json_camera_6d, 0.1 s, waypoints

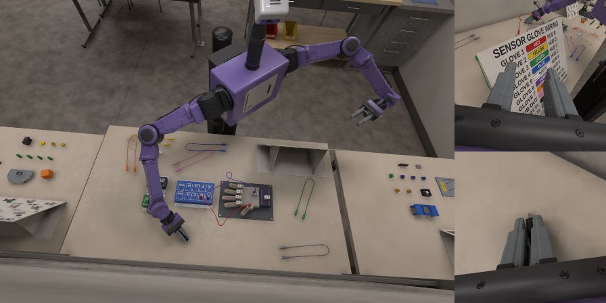R -207 422 1056, 54 78 31, -69 62 -38, 10. L 646 -158 1079, -85 53 -6, -51 -77 38, 38. Base. Camera 1960, 6 -47 -88
{"right": {"position": [-0.207, 0.422, 1.056], "rotation": [0.492, 0.012, -0.870, -0.686, 0.621, -0.379], "gripper": 0.010}, "left": {"position": [0.646, -0.158, 1.079], "rotation": [-0.151, -0.357, -0.922, -0.508, -0.772, 0.382], "gripper": 0.038}, "base": [0.000, 0.000, 0.000]}

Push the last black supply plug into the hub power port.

{"right": {"position": [-0.208, 0.424, 1.058], "rotation": [0.497, 0.017, -0.868, -0.686, 0.620, -0.381], "gripper": 0.000}, "left": {"position": [0.646, -0.157, 1.079], "rotation": [-0.157, -0.352, -0.923, -0.510, -0.772, 0.381], "gripper": 0.038}, "base": [0.000, 0.000, 0.000]}
